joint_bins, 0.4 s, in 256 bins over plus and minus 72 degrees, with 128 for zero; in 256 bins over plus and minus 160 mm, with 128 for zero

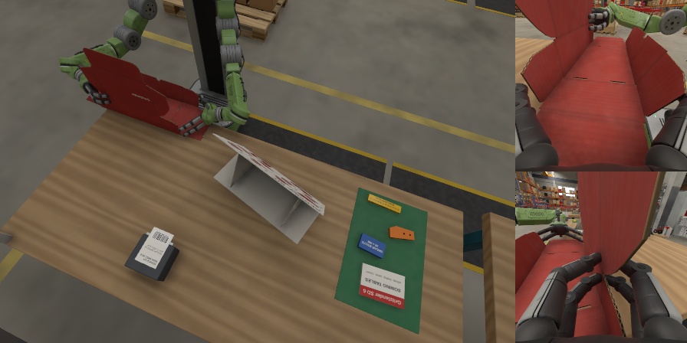R joints 15 27 18 56 119 -108 41, 665 -97 888, 29 95 -9, 95 -29 9, 0, tips 18 -5 145, 18 7 146, -18 9 143, -18 -5 146. L joints 29 20 49 20 128 -145 49, 575 223 828, 12 -94 -31, -99 -12 0, 126, tips 18 101 127, 18 -102 129, -18 -102 129, -18 102 129. Torso joints 540. Base. Camera 1162 740 1716, -43 -12 -89, -36 93 4

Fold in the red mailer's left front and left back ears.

128 128 128 128 127 129 128 0 128 128 128 128 128 128 128 128 128 128 128 128 126 139 117 125 125 131 123 255 128 128 128 128 128 128 128 128 128 128 128 128 128 128 128 128
